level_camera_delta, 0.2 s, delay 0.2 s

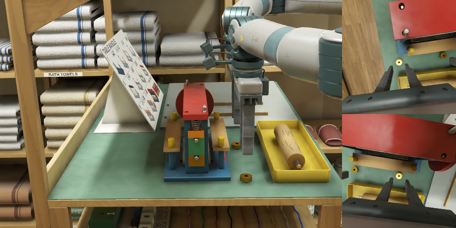R 167 410 1228, 0 100 0, 3 0 100, 42. L 160 411 1020, 0 100 0, 3 0 100, 42. Base. Camera 504, -1 31 95, 100 4 0

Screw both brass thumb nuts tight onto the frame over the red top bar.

R500536500499501500500 L500536501 B500500500
